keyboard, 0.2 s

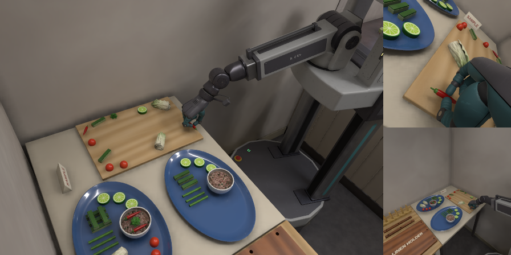R 81 845 874, 1 100 1, -85 1 -52, 0, tips 18 38 104, 20 56 103, 7 32 75, -8 29 68, -16 31 59. Base. Camera 879, 7 70 72, 100 -9 0

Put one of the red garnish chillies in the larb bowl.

> d12 r22 s30 i1 e10 l2
